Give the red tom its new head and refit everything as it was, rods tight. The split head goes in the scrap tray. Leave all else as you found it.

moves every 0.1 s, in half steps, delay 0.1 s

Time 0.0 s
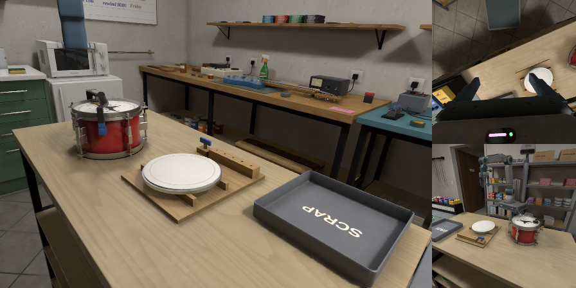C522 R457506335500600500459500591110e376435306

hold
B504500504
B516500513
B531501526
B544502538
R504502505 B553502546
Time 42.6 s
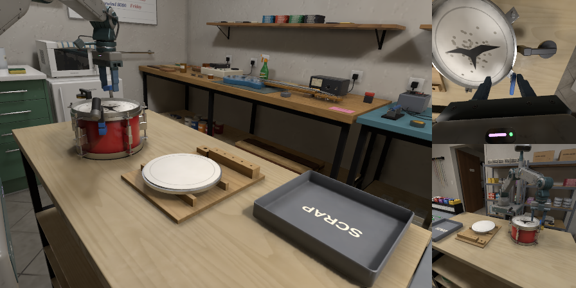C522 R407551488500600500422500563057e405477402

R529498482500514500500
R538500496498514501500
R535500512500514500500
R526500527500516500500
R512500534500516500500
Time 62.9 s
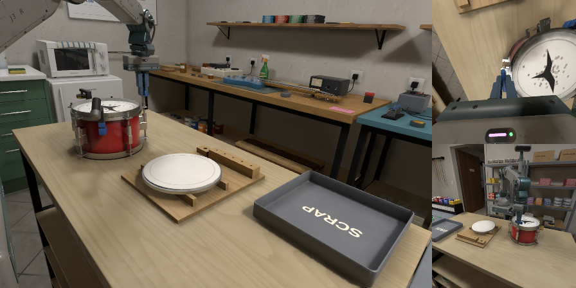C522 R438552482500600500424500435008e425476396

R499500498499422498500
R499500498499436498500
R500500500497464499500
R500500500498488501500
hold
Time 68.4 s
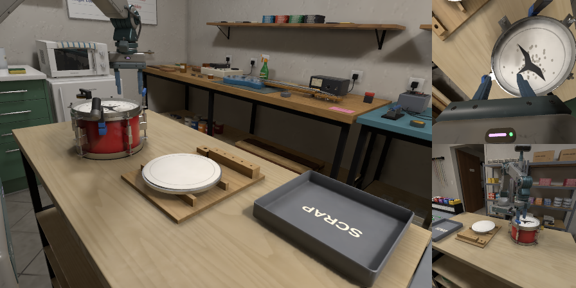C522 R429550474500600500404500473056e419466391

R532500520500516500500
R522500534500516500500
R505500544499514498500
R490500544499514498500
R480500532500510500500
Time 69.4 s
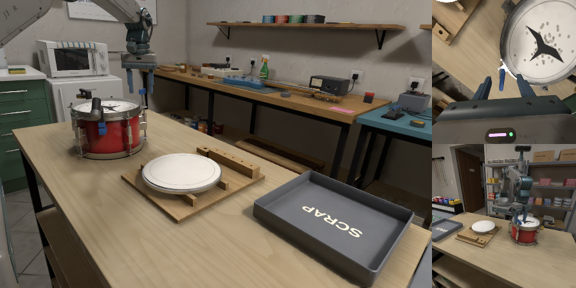C522 R437551482500600500400500491056e420476398

hold
hold
R502500499500502500460
R502500499500502500460
R500500500500500500460
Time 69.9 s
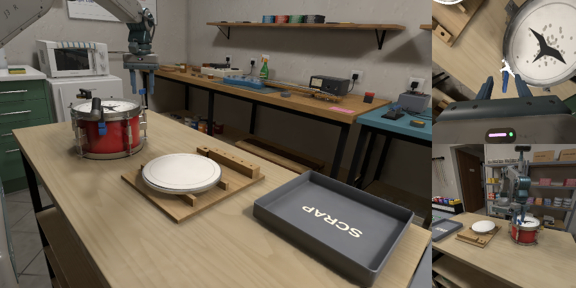C522 R438551482500600500400500491032e421475397

R499500498500500500483
hold
hold
R500500500500494500500
R500500500500470500500
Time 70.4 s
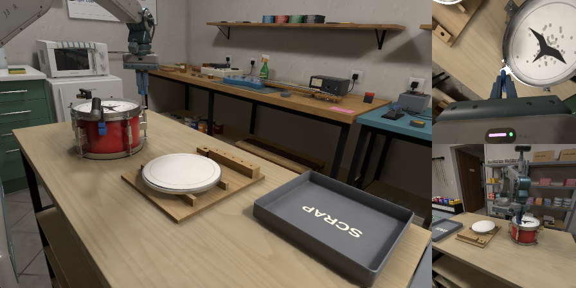C522 R438551482500600500400500491008e421475397

R500500500500442500500
R500500500500420500500
R500500500500408500500
R500500500498402501500
R500500500498400501500
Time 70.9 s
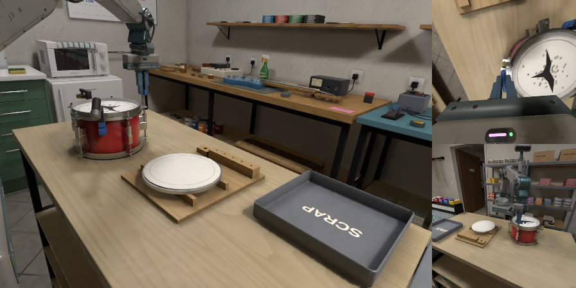C522 R438551482500600500427500432008e424476396

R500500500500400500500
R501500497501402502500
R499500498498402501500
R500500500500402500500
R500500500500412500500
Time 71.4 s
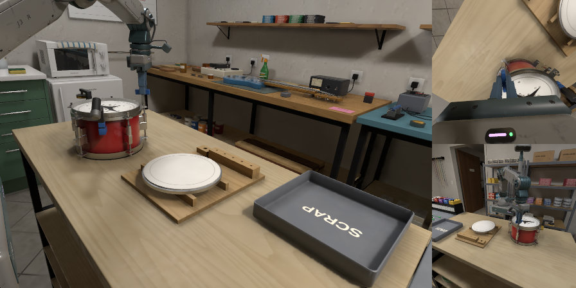C522 R437551482500600500511500401008e429477395

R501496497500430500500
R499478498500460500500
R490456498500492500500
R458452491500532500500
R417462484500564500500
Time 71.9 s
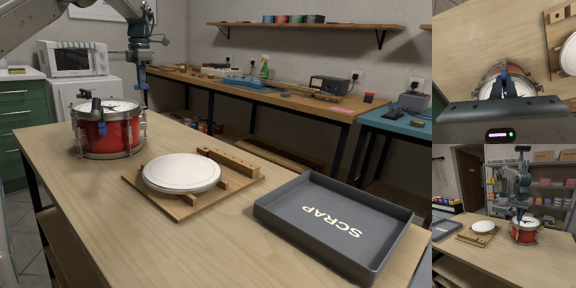C522 R436545481500600500547500412009e431477394

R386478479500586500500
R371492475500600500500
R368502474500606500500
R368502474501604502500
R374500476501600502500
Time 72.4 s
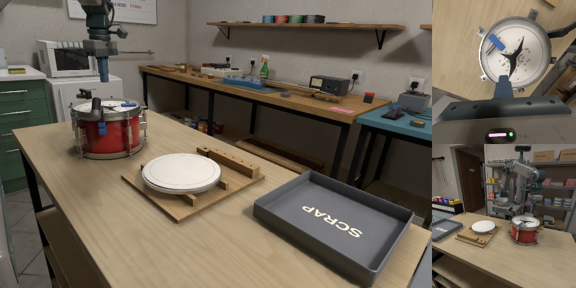C522 R404542475501600500463500407000e415464390

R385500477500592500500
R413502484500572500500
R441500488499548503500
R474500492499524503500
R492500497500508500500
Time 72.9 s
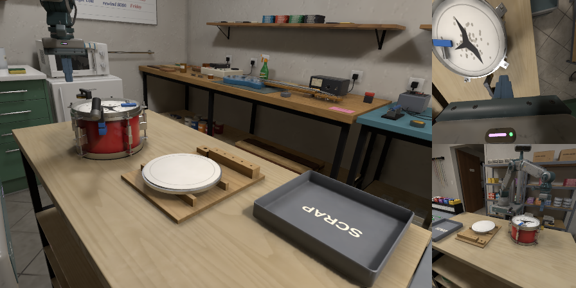C522 R380542470500600500414500449000e399459388

hold
hold
R506478499496508502524
R512462497494522501500
R525464493487546500500
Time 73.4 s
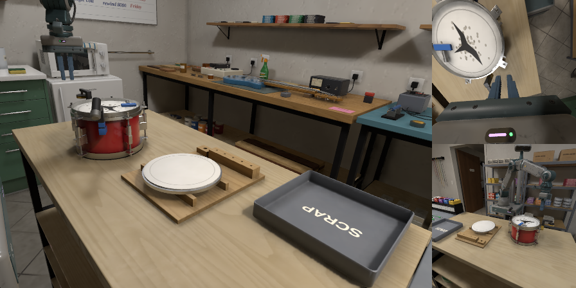C522 R381539470500600499411499454024e398459387

R535478490480566500500
R540494492478574501500
R538504491478576501500
R535506490478574499500
R536508492477572502500
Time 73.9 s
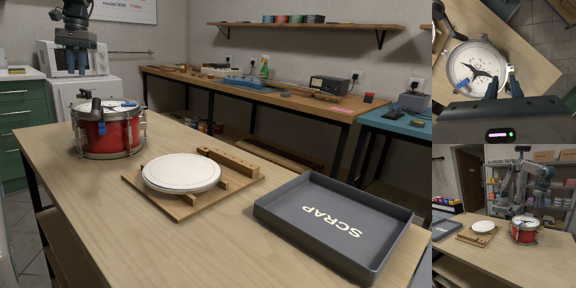C522 R390536468493598482401496516024e400462391

R534510493480572505500
R534510493483574510500
R533506495487574515500
R532506498489572519500
R530506499490572520500
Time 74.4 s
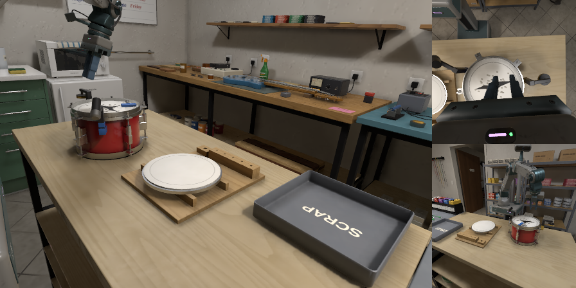C522 R399538466470593478434497575024e407466394

R531506501491572519500
R534506502491572519500
R535506504491574519500
R536506505496574520500
R537504507502572519500
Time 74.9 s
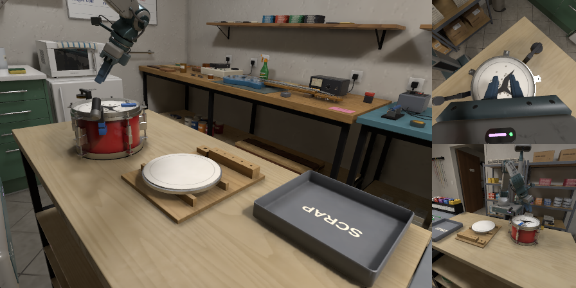C522 R408540467445584500498498600024e417462388

R539504508509572518500
R542504509513572518500
R544506508513574518500
R544508508513574518500
R546518509515576517500
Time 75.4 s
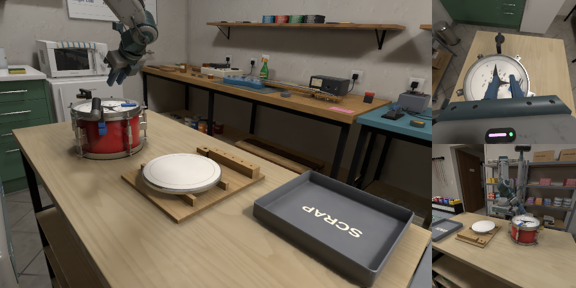C522 R419541470447571546563496578024e421453375

R547530506515572517500
R536540501508550512500
R520542500503526505500
R505526502503512501500
hold
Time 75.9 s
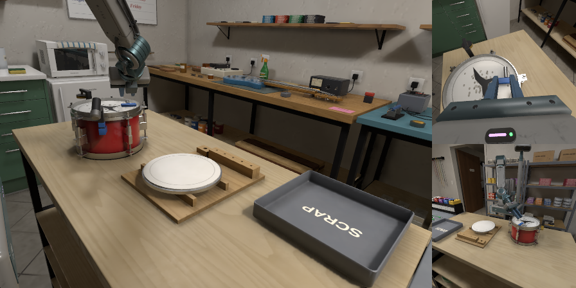C522 R427550471468562571591500541024e425451370

hold
hold
hold
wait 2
R499498503
hold
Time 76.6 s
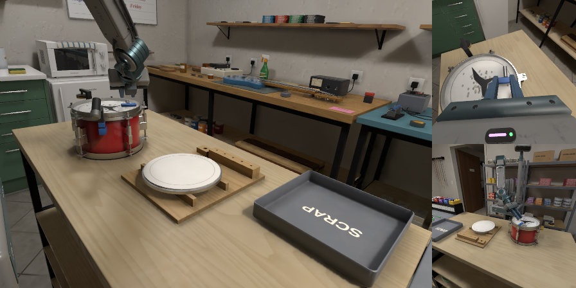C522 R427550471469562572592500540024e426452370

hold
hold
R495508513
R489518529
R487524537e498522534
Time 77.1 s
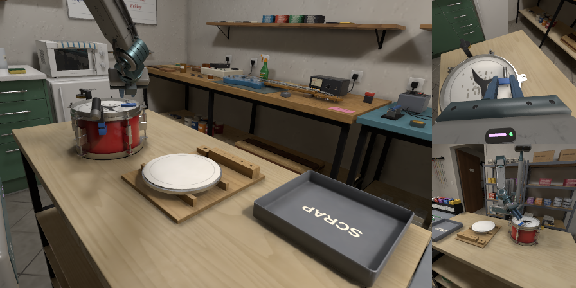C522 R427551472469562572592500540024e426452371

R486522535500502500500
R489522527
R491520519
R498520510
R499518503
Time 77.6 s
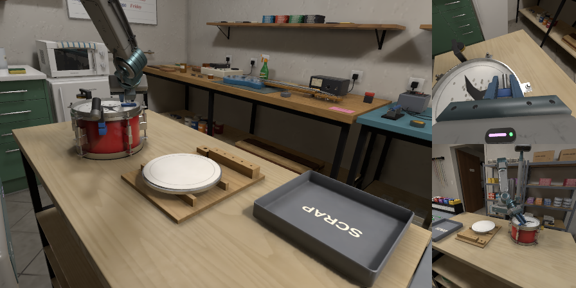C522 R424557480469562572592500540024e426458378

hold
hold
R502500499
R504498498500498500500
hold
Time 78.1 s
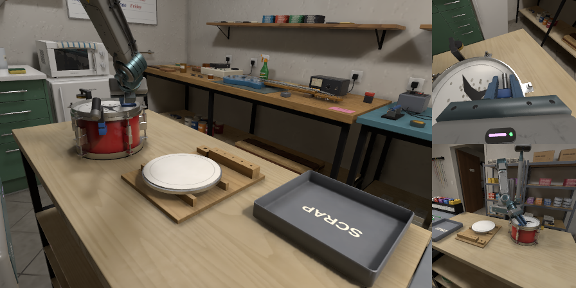C522 R423559481469562572592500540024e427459380

R502498499
hold
hold
R500498500500500500476
hold
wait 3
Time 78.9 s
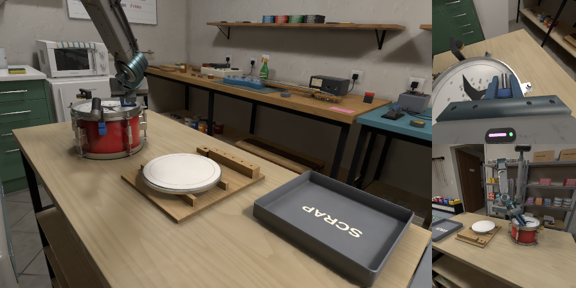C522 R424558480468562572591500541024e427459379

hold
hold
hold
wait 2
R499482498
R497464499496498497500
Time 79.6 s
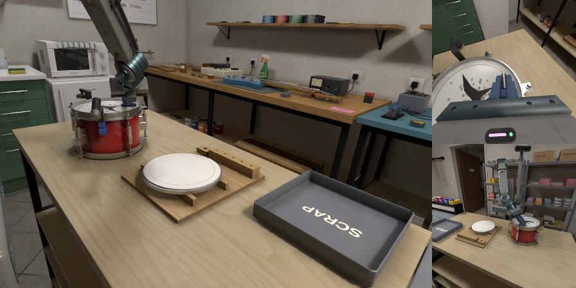C522 R424558480468562572591500540010e427459379

R489460496485486487500e448476498
R484464494474474477500e417482512
R477476493460466468500e412494524
R478486491453460460500e418510537
R481496489450458455500
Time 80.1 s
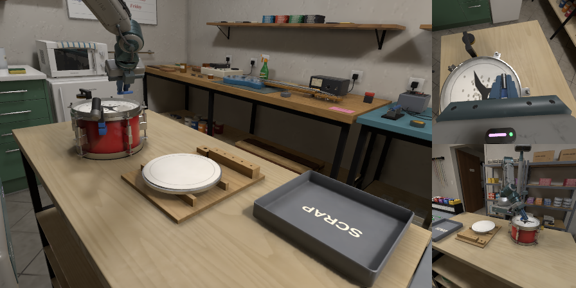C522 R420549479469581550581495559010e412455380

R480502490449456453500
R481504489452456454500
R484504490457458452500
R486502493467458445500
R486502498477458438500
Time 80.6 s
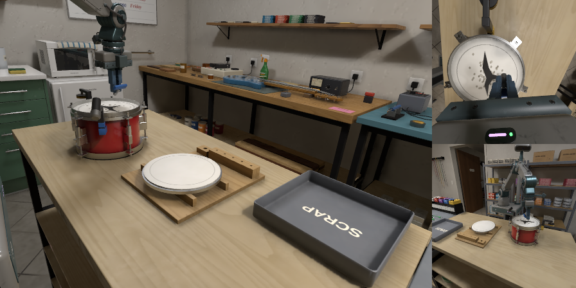C522 R416549477499600504549497587010e395464393

R487502500481456436500
R487506501483454435500
R486512504484456439500
R486518504485462445500
R493524503488472459500
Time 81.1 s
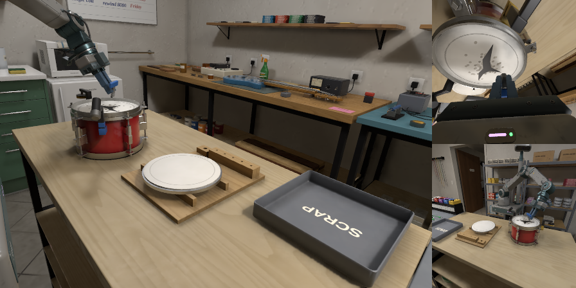C522 R412551477554584500507495600010e372471395

R496526502493482475500
R498526501497492488500
R499522498
R500516500
hold
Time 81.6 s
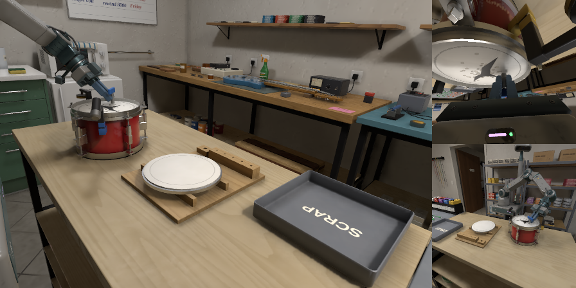C522 R412557477567574503496500600010e362478396

hold
hold
R499500498
R499502498
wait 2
R500502500500500500520
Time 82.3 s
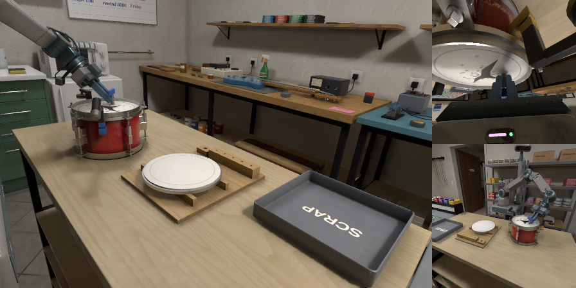C522 R412558477567574503496500600010e362478396

hold
hold
hold
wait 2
R493496499
R482492500
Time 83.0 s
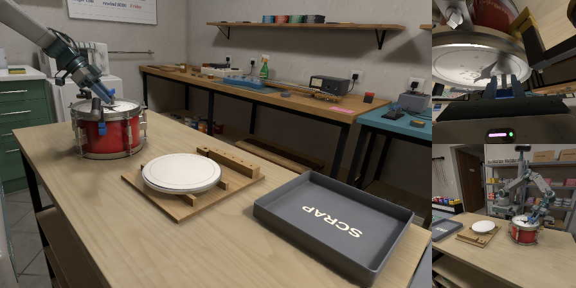C522 R412558477567574503496500600030e362478397

R475488499
R472488498
R472488498
R473490499
R482492500
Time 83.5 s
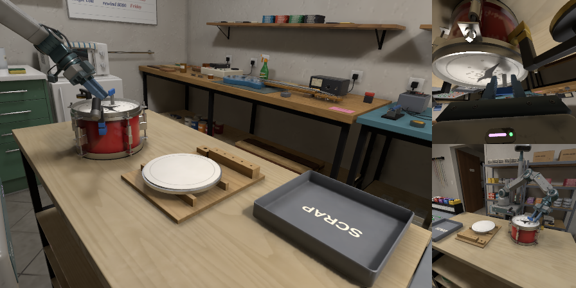C522 R405556477567574503496500600030e359478395

R493496499
hold
hold
R487484500
R473464499500498500500
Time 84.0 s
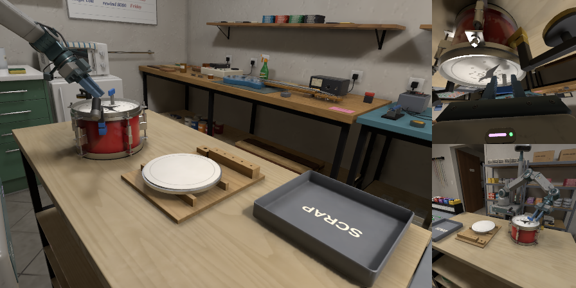C522 R403554477567574503496500600030e358477394

R471444498497488504500
R480440500495476509500
R502460504491458519500
R519488507487440528500
R528502507484430532500
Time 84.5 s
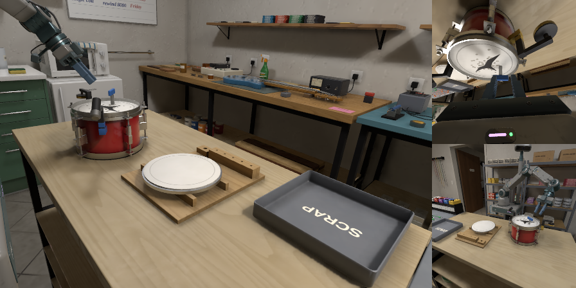C522 R398543478557581514472503596030e362467388

R527502505484430532500
R523502502482430528500
R521502501478430524500
R524502500474430519500
R525502497470430516500
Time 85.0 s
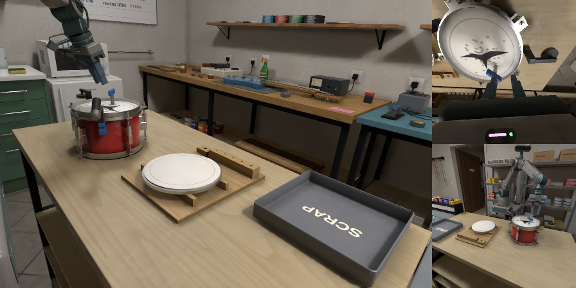C522 R405543479520595523418503558030e387455383

R526502494467430514500
R526502494468432511500
R524500495474444510500
R518500496481460507500
R509500496491478504500
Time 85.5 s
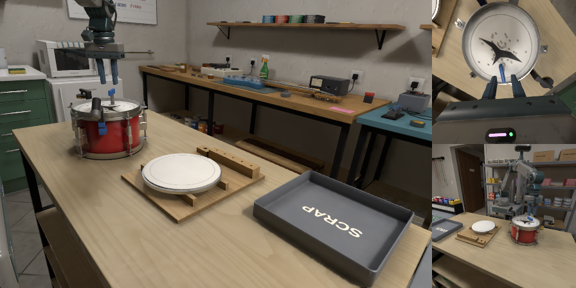C522 R411543478501600503400501502030e404462390

R504500498496492502500
hold
hold
hold
hold
R499502498
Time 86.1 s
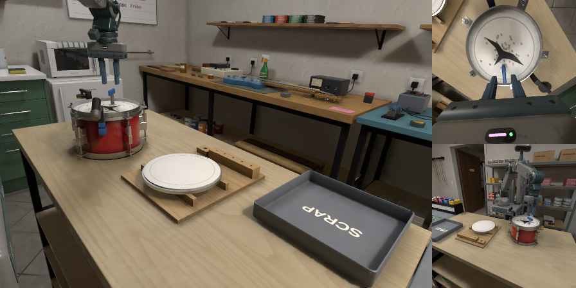C522 R412543477500600500400500495030e406464392

hold
hold
hold
R500512500
R500524500500502500500
R500528500
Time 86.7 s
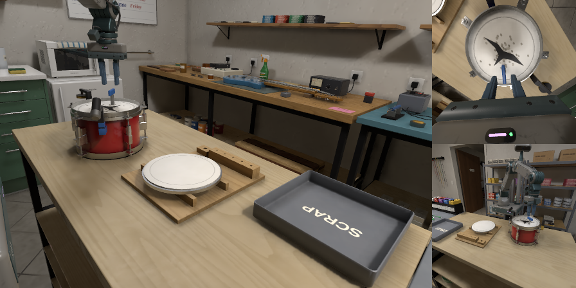C522 R412544477500600500400500495030e406464392

R500524500
R502522499
R502520499
R500512500
hold
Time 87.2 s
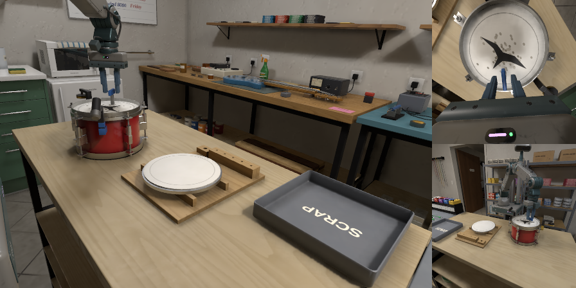C522 R412551477500600500400500496030e406466394

hold
hold
R502500499500500500470
hold
hold
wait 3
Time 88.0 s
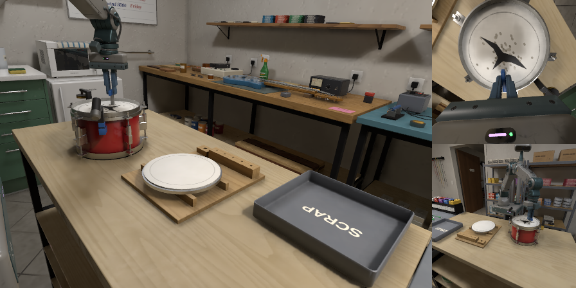C522 R412552477500600500400500496008e406466394

R500490500
R500472500
R485458496500494500500
R461450492500484500500
R431460486500470500500
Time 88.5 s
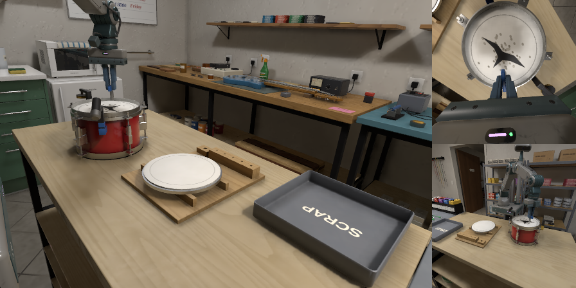C522 R411547477500600500400500495008e406464393

R407482480500460500500
R398498475500456500500
R403500477500458500500
R421500482500466500500
R446500488500476500500
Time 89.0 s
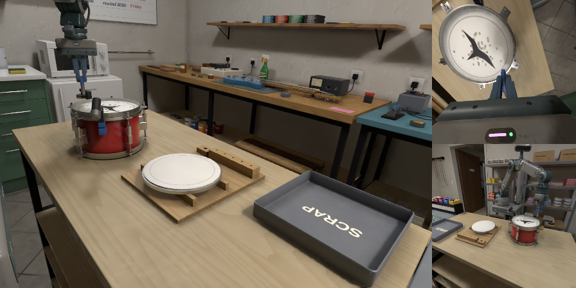C522 R388542472500600500408500461008e398459388

R470500492498486501500
R489500496
hold
hold
R503508492500498500500
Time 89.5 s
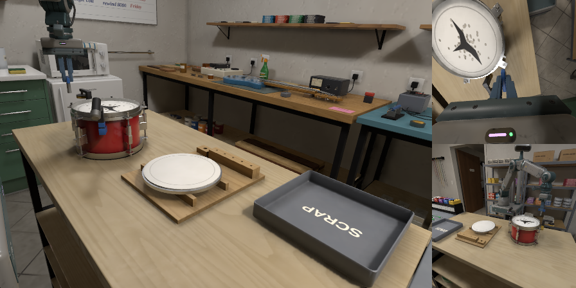C522 R380542470500600500413500450008e396458387

R507518486
R506528489
R502532495
R500530500
R500524500
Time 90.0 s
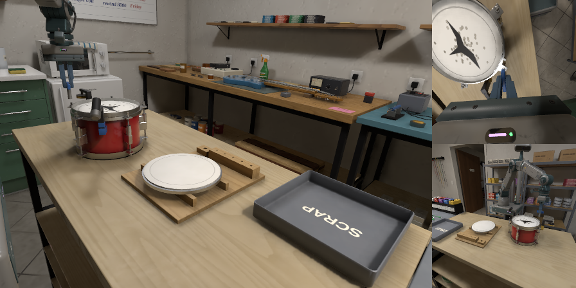C522 R381547468500600500414500449008e396458387

R500518500
R497516499
R497510499
hold
hold
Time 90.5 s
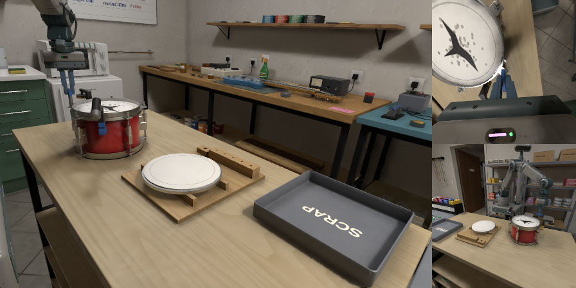C522 R381552468500600500414500449008e396459388

R498502501500474500500
R498500501500446500500
R498500501501428502500e513502500
R498500501501418502500
R497500499500422500500
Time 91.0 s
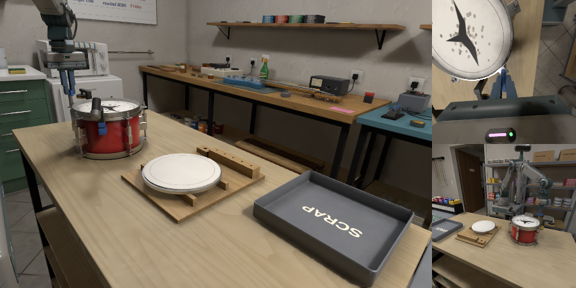C522 R381552468500600500434500425008e398460389

R497500499500434500500
R497500499500462500500
R497500499500486500500
hold
R497500499499500503500
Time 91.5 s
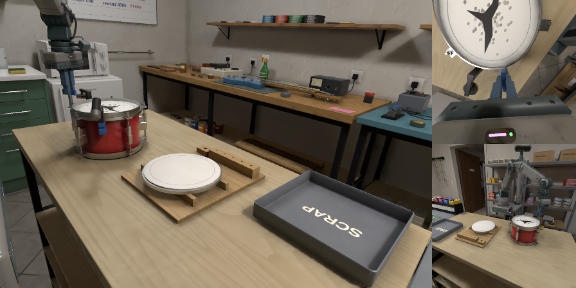C522 R381552468501600500475501403008e401460389

hold
hold
R497500499500500500540
R497500499500500500540
R497500499501500502540
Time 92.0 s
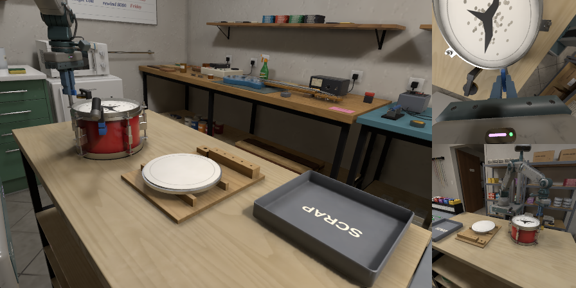C522 R381552468501600500475500403013e401460389

R502498499501500502512
R504498500
hold
R497500499
R483496488
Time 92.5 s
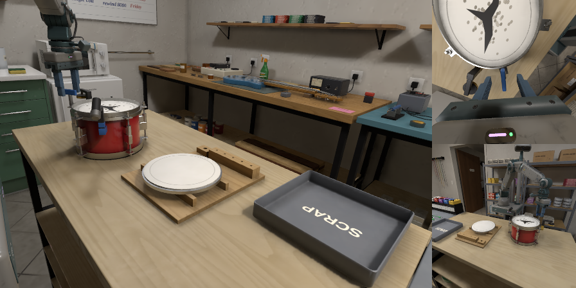C522 R381552468500600501475500403056e402460389

R467492478
R463494473500504500500
R469498472498508501500
R481498469498512501500
R490498465500514500500
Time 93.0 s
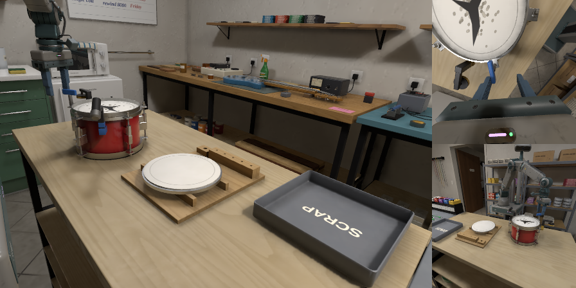C522 R374551463500600500472500404056e399457386

R504498465500514500500
R519500469500514500500
R534500488500514500500
R541500503500514500500
R535500514500516500500
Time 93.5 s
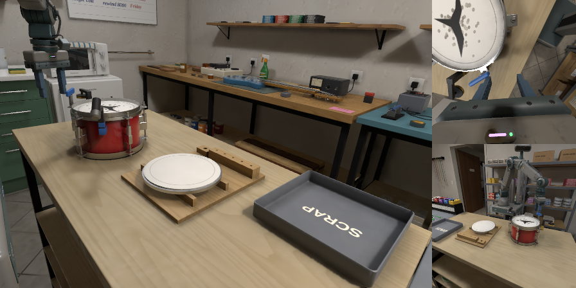C522 R376551455500600501460500408056e399452380

R525500521500516500500
R510498531500514500500
R501500539499514498500
R483500539499514498500
R468500531500514500500
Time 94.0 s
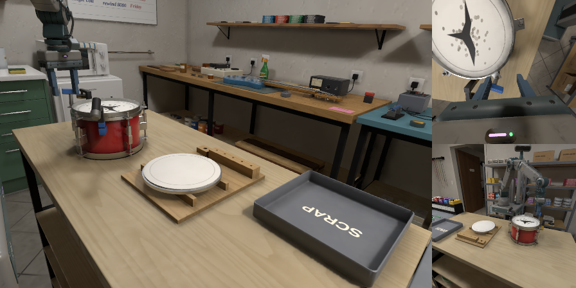C522 R382550462500600500448500415056e400456384

R458498515501514502500
R456500501500514500500
R462500489502516499500
R469500481502516499500
R482498471501514502500
